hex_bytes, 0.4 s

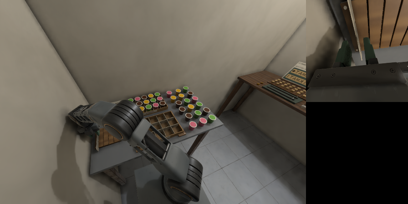R -367 587 325, 0 100 0, 94 0 34, 30. Camera 662, 0 70 72, 100 0 0

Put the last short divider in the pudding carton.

8007FA98C800800800BEB
